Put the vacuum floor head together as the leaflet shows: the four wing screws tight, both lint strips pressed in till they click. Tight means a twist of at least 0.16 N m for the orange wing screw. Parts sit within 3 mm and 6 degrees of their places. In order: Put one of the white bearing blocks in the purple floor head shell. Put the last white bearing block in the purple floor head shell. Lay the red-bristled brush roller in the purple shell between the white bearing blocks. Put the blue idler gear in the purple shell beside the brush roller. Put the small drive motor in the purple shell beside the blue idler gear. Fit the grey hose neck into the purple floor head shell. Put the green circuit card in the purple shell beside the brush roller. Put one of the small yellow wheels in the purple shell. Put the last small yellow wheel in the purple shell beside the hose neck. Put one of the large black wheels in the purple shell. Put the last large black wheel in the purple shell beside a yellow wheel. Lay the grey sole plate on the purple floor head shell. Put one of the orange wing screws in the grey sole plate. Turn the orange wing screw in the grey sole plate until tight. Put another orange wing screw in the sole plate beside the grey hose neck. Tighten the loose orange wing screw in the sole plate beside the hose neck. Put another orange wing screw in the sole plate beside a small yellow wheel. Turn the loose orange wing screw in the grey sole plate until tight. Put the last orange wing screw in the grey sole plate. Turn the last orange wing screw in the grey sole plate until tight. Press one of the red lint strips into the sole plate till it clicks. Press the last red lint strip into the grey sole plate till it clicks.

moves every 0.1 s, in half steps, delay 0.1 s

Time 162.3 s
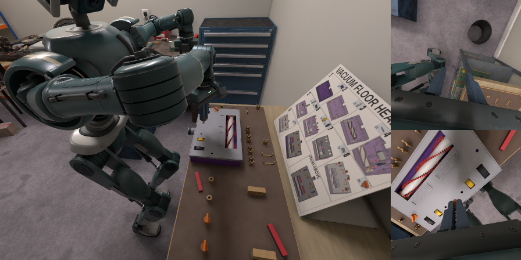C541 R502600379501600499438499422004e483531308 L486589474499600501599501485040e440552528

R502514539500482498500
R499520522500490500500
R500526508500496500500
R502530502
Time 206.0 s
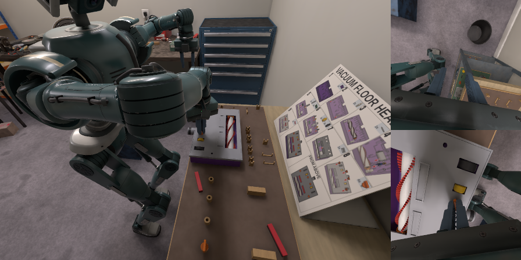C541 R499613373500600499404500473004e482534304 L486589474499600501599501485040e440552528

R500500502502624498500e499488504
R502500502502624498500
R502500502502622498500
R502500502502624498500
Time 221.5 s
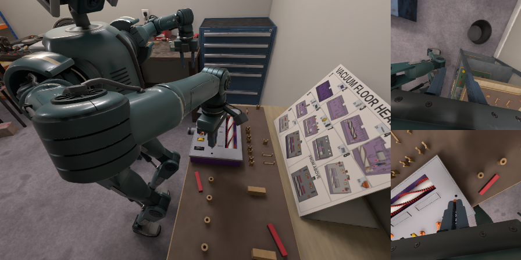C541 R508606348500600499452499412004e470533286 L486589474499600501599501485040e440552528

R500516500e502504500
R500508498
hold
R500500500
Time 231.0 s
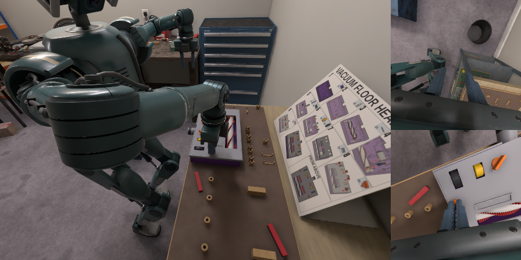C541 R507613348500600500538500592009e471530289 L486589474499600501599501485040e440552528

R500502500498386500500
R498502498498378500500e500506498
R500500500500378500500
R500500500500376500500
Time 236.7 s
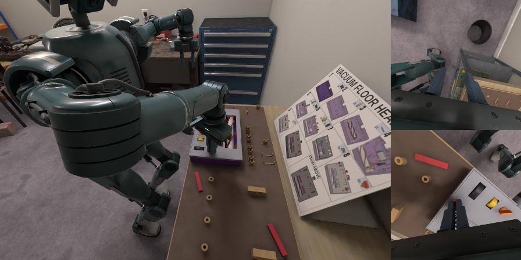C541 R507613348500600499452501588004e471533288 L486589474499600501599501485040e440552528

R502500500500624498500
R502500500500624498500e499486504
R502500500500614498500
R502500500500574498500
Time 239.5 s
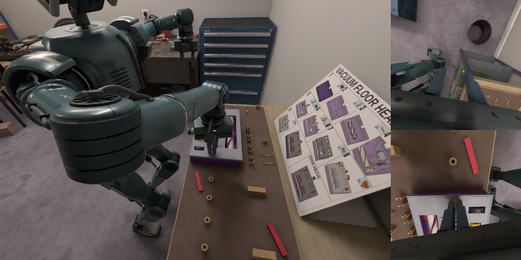C541 R507613348501600499400501505004e471534287 L486589474499600501599501485040e440552528

R502500502502622498500
R502500502502620498500
R502500502502622498500e499488504
R503500503502622498500
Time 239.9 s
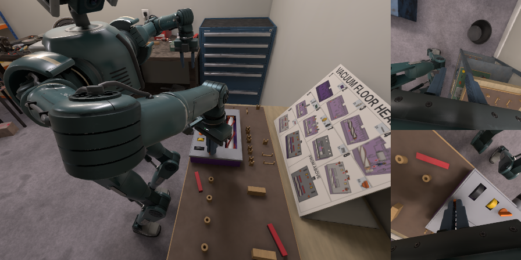C541 R507613348500600499450501587004e471532288 L486589474499600501599501485040e440552528

R504500501500622498500
R504500501500622498500
R504500501500620498500
R504500501500610498500e499486504
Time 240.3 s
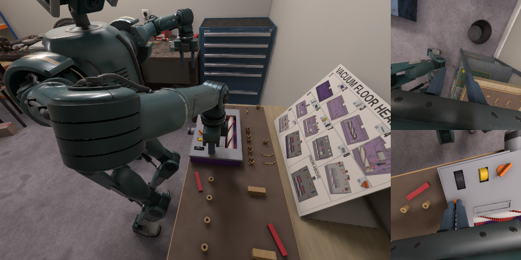C541 R507613348500600499535501594004e471531288 L486589474499600501599501486040e440552528

R504500501500600498500
R502500498500582498500
R502500498500564498500
R502500498498538498500
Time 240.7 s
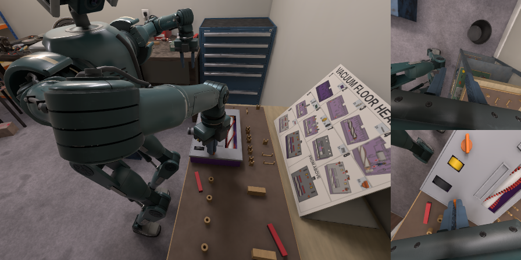C541 R507613348500600500582500557004e471529289 L486589474499600501599501485040e440552528

hold
hold
hold
R502500498498502500514
R502500498498502500510
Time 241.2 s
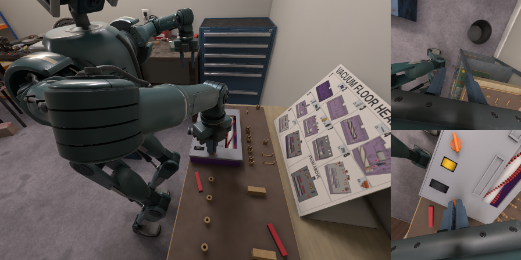C541 R507613348500600500585500552004e471529289 L486589474499600501599501485040e440552528

hold
R500500500500500498500
R500498500
R500492500
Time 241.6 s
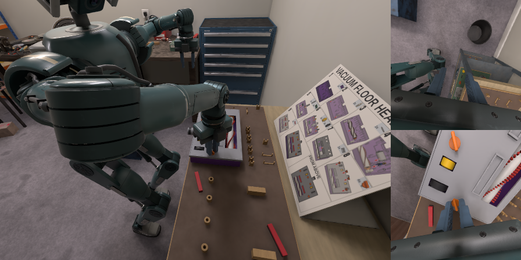C541 R508613348501600500586500552014e471529289 L486589474499600501599501485040e440552528

R500484500
R498478500
R498478500500494500500
R497484495500482502500
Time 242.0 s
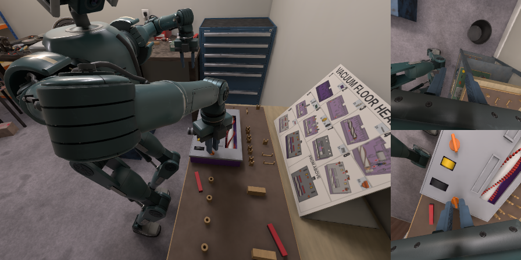C541 R508610348501600500586499552014e470528289 L486589474499600501599501485040e440552528

R494490490500466502510
R493492486500452500500
R491494484500440500500e486498487
R489494483500432500500
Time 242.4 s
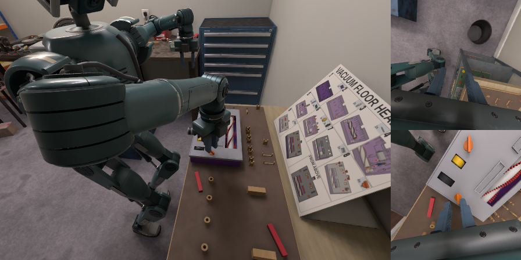C541 R506608346500600500572500570023e468528287 L486589474499600501599501485040e440552528

R490494481500428500500
R488496479500426500500
R490496481500426500500
R488498481498426500500
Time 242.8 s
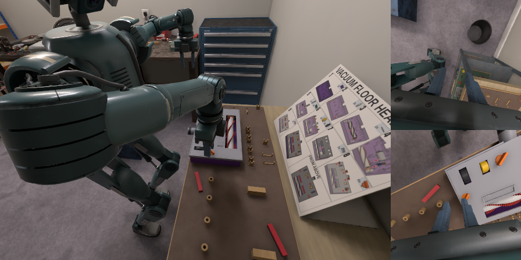C541 R504606342501600500521500598024e463529282 L486589474499600501599501485040e440552528

R488498481498426500500e485502486
R490498481500424502500e485502486
R490498479500426502500e483506484
R488500479500426500500e481508484
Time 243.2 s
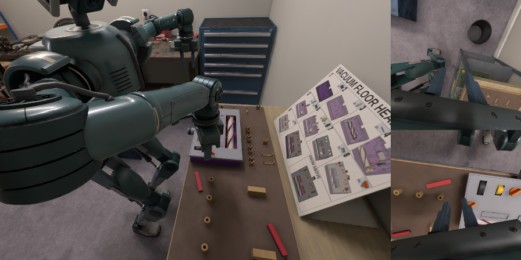C541 R502606338500600500467500594024e460530278 L486589474499600501599501485040e440552528

R488502481500424500500
R490502481500426500500
R490502481500426500500
R488502479500426500500
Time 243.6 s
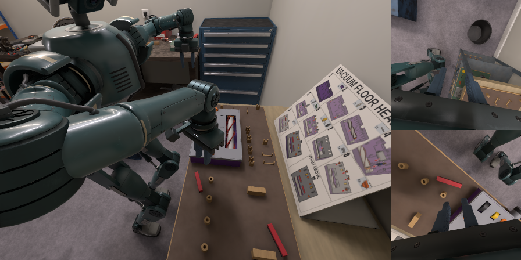C541 R499606334500600500423500563024e456532275 L486589474499600501599501485040e440552528

R488504479500426502500e482506488
R490504481500426502500e482504488
R489504483500430500500e484506490
R491506486500440500500e484506488
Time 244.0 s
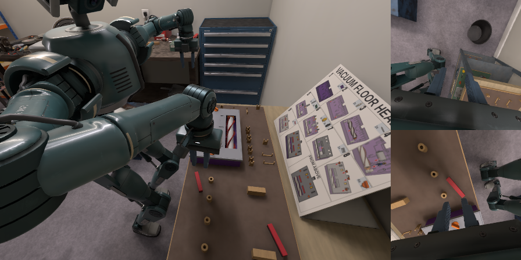C541 R497607330500600500401500514024e452534272 L486589474499600501599501485040e440552528

R492508488500452500500
R496508491500466500500
R497506493500480500500
R498504498500492500500
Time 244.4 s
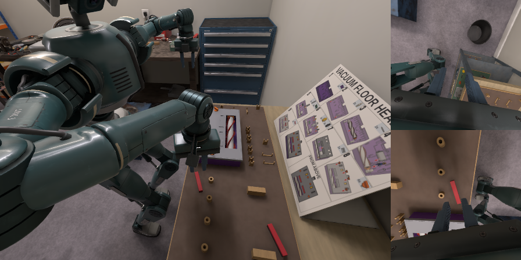C541 R495608327500600500402500482024e450535270 L486589474499600501599501485040e440552528

hold
hold
hold
R502514500
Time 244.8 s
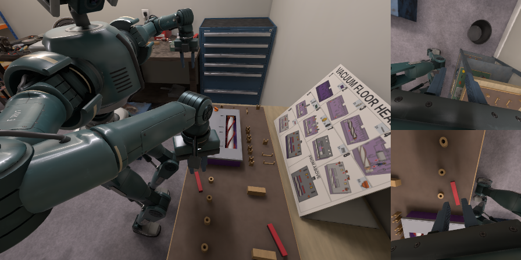C541 R495609327500600500402500481024e450535270 L486589474499600501599501485040e440552528

R502532500
R500544500
R500548500
R500548500
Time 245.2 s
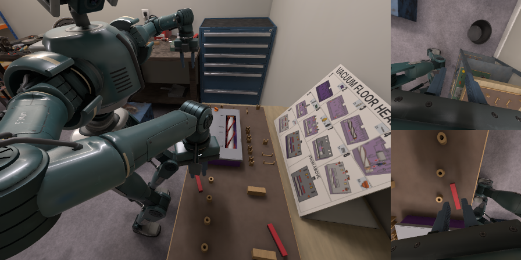C541 R495617328500600500402500481024e452539271 L486589474499600501599501485040e440552528

R502544500
R500532500
R500522500500500500476
R500512500
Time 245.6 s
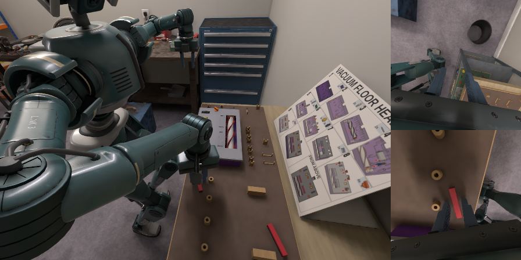C541 R495624328500600500402500481024e453542271 L486589474499600501599501485040e440552528

hold
hold
hold
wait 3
R500488500e500488502
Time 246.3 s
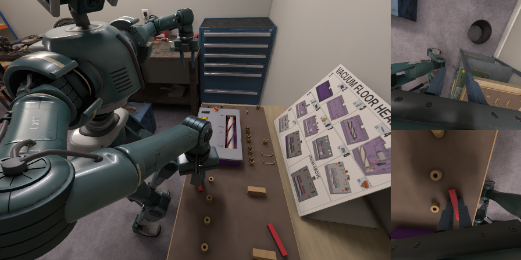C541 R495625328500600500402500481011e454542271 L486589474499600501599501485040e440552528

R500472500
R500454500
R498442500
R500436500
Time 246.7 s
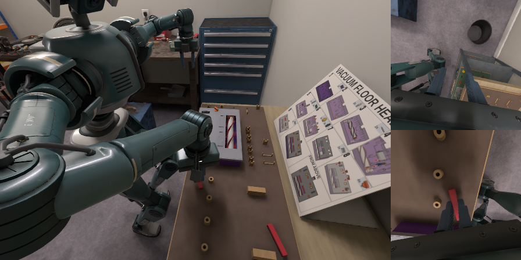C541 R496618328500600500402500481011e451538271 L486589474499600501599501485040e440552528

R502438502
R506456518500502500500
R514474538500506500500
R524484560500510500500e555476540
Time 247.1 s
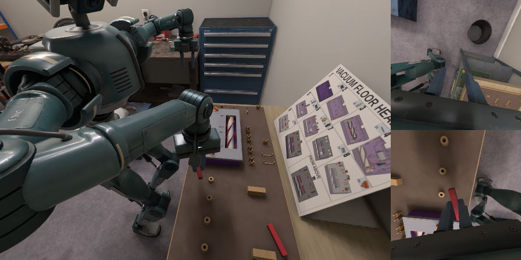C541 R496607330500600500402500482011e453534272 L486589474499600501599501485040e440552528

R532486580500512500500e570474556
R537488594500514500500e579480570
R541492605500516500500e581486581
R542494607502516498500e575490588
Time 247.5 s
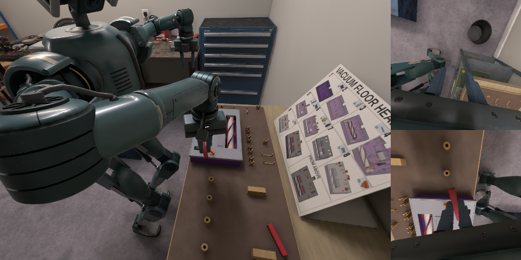C541 R502604345500600499401500490011e465530282 L486589474499600501599501485040e440552528

R542496609502518498500e568494592
R542498607502518500500
R542502607500516500500
R540506599500514498500
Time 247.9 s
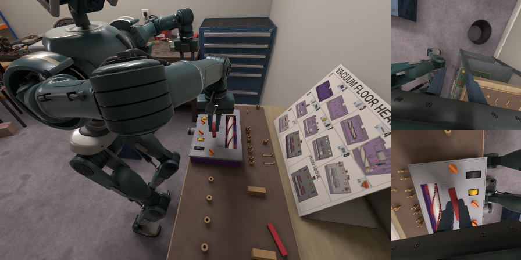C541 R513603370499600499400499504011e483529307 L486589474499600501599501485040e440552528

R534508587500514498500
R528510569502512498500
R521512554502508498500
R515514534500506498500
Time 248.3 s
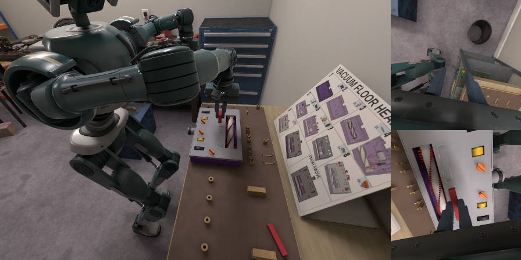C541 R519605387500600500401500514011e488532322 L486589474499600501599501485040e440552528

R509518516
R505524505
R502528500
R500522500
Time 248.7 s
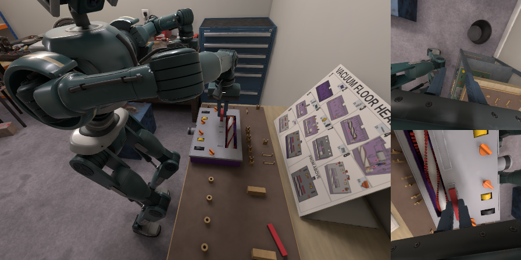C541 R521609391501600499401501515011e489534325 L486589474499600501599501485040e440552528

R500516500
hold
hold
hold
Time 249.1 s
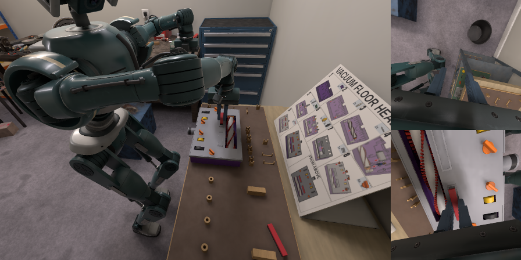C541 R521612391501600500401501515011e490536326 L486589474499600501599501485040e440552528

R500502498
R500506498
R500508498
R500508500
R500506500
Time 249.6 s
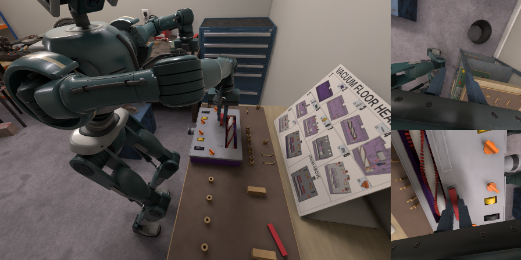C541 R521613391501600500401501515011e490537326 L486589474499600501599501485040e440552528

R500506500
R500506500
R500506500
R500506500
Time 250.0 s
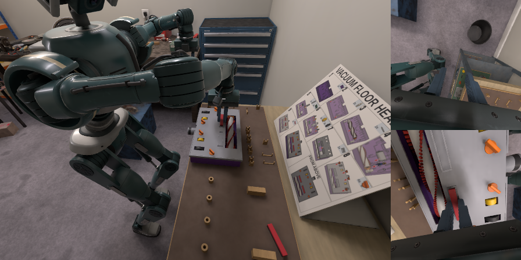C541 R521614391501600500401501515011e490537326 L486589474499600501599501485040e440552528

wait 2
R500502500
R500496500
R500492500
R500488500
hold
R500498500500500502500
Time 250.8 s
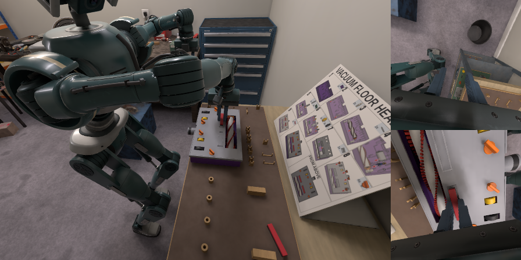C541 R521613391501600500401501515011e490537325 L486589474499600501599501485040e440552528

R500500500
hold
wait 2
R500502500
R500506500
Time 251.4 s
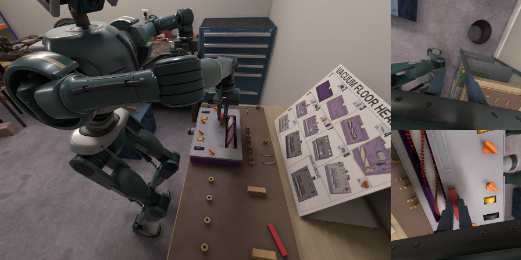C541 R521613391500600499401500515011e490537326 L486589474499600501599501485040e440552528

R500508500500502500500
R500506500
R500504500
R500506500
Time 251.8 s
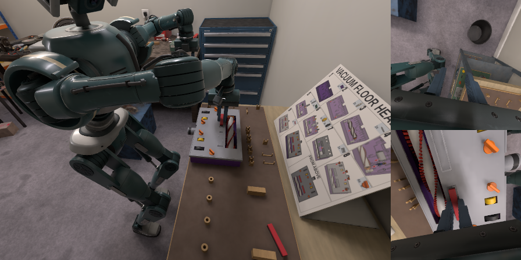C541 R521614391500600499401500516011e490537326 L486589474499600501599501485040e440552528

R500506500
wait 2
R500500500
R500494500
R500490500e498486502
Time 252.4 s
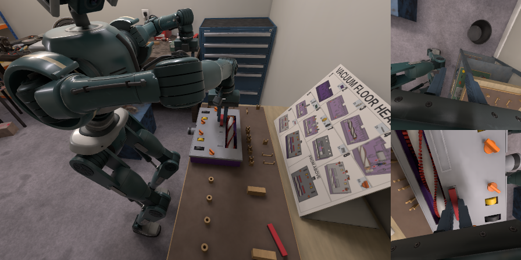C541 R521614391500600499401500516011e490537326 L486589474499600501599501485040e440552528

R500488500e498486502
hold
hold
R500498500502500500500
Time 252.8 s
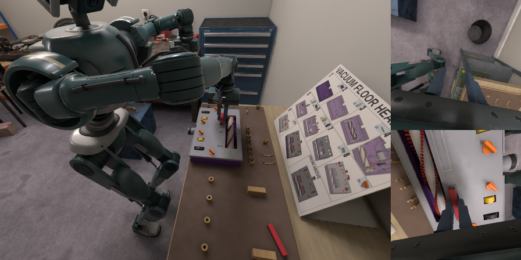C541 R521612391500600499401500516011e490536326 L486589474499600501599501486040e440552528

hold
hold
hold
R500502500
R500504500500498500500
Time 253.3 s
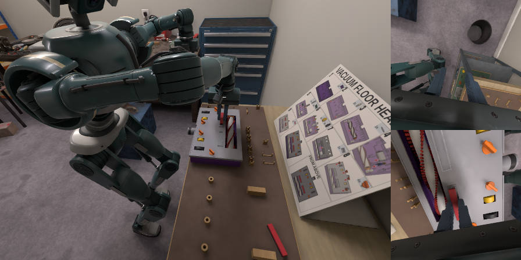C541 R521612391500600500401500516011e490536326 L486589474499600501599501485040e440552528

R500506500
R500506500
R500506500
R500506500
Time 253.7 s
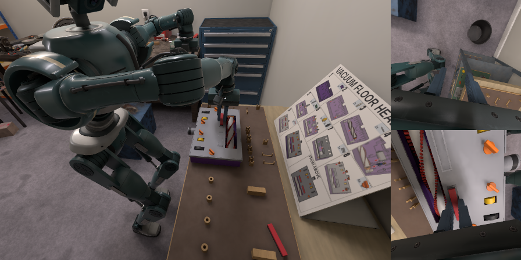C541 R521613391500600500401500515011e490536326 L486589474499600501599501485040e440552528

R500506500
R500506500
R500506500
R500504500
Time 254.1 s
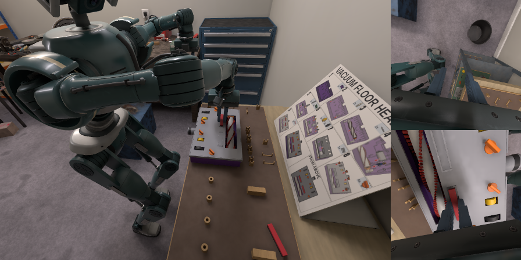C541 R521614391500600500401500515011e490537326 L486589474499600501599501485040e440552528

hold
hold
hold
R500506500
R500508500
R500510500
R500512500
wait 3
R500514500
R500516500
hold
R500518500
hold
hold
R500520500
R500522500
R500524500
hold
R500526500
hold
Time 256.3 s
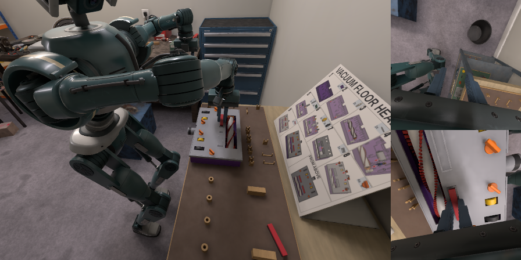C541 R521614391500600500401500515011e490537326 L486589474499600501599501485040e440552528

hold
R500518500
R500512500
R500506500
R500500500
R500498500
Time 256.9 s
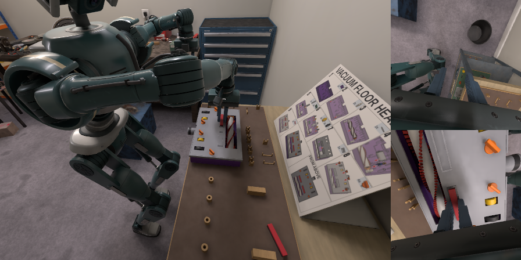C541 R521614391500600500401500515011e490537326 L486589474499600501599501485040e440552528

R500496500
hold
hold
hold
R500492500
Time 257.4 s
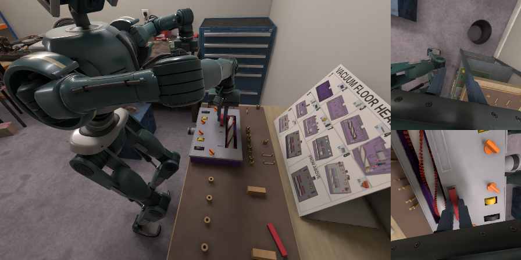C541 R521614391500600500401500515011e490537326 L486589474499600501599501485040e440552528

R500484500
R500476500
R500474500
R500478500
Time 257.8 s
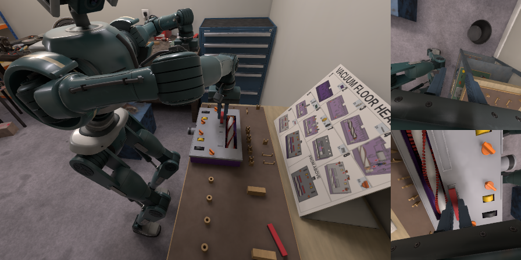C541 R521609391500600500401500515011e489534325 L486589474499600501599501485040e440552528

R498486500
R500492500
hold
hold
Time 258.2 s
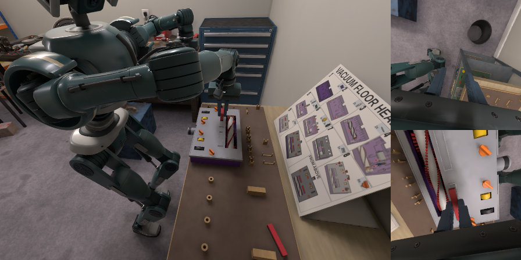C541 R521607391500600500401500515011e489533325 L486589474499600501599501485040e440552528

hold
R500504500
R500508500
R502512500
R502512500
R500512500
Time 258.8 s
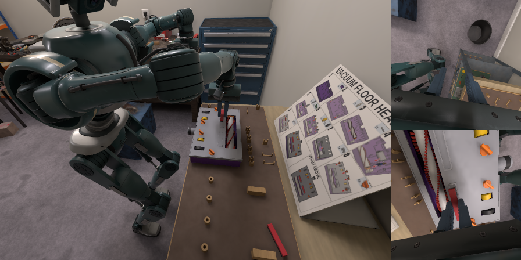C541 R521609391500600500401500515011e489535325 L486589474499600501599501485040e440552528

R500512500
R500512500
R500512500
R500512500
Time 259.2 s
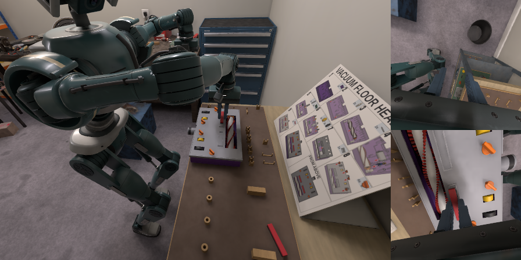C541 R521611391500600500401500515011e490536325 L486589474499600501599501485040e440552528

R500510500
R500508500
R500506500
R500508500
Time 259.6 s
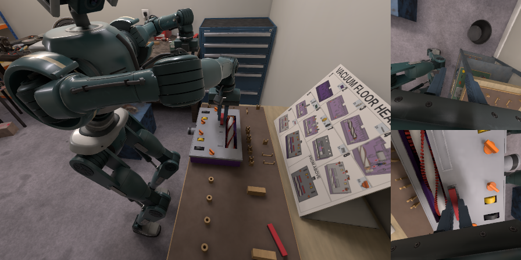C541 R521613391500600500401500515011e490537326 L486589474499600501599501485040e440552528

R500508500
R500508500
R502510500
R502510500
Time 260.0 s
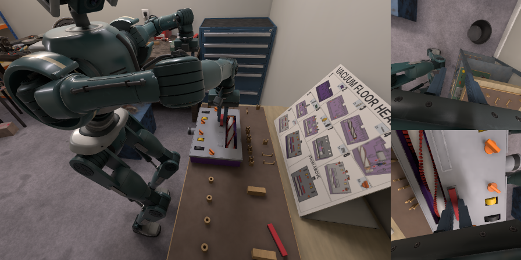C541 R521614391500600500401500515011e490537326 L486589474499600501599501485040e440552528

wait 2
R502506500
R502502500
R502498500
R502496500
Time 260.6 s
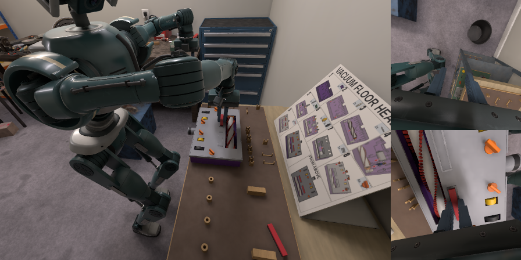C541 R521614391500600500401500515011e490537326 L486589474499600501599501485040e440552528

hold
hold
R500498500500500500515
R500500500500500500508
R500494500
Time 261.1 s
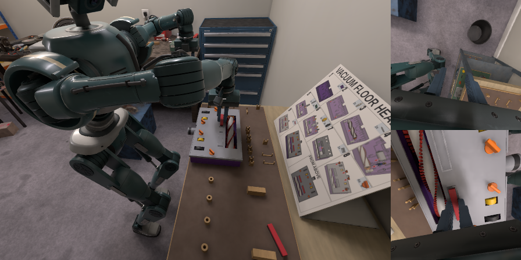C541 R521614391500600500401500515019e490537326 L486589474499600501599501485040e440552528

R500488500
R500478500
R499474496
R502474480500498500500
